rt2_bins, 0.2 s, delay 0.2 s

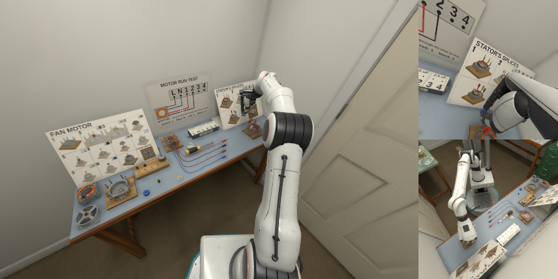R 845 -98 167, 4 2 -100, 99 12 4, 0, tips 21 49 176, 23 77 179, 9 65 89, -15 61 79, -31 59 72. Base. Head -1 42. Camera 26 154 665, 74 -2 -67, -2 -100 0

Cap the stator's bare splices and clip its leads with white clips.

0 134 98 121 129 129 118 255 128 128 128 128 128 128 128 128 128 128 128 128 128 128 128 128 128 128 128 128
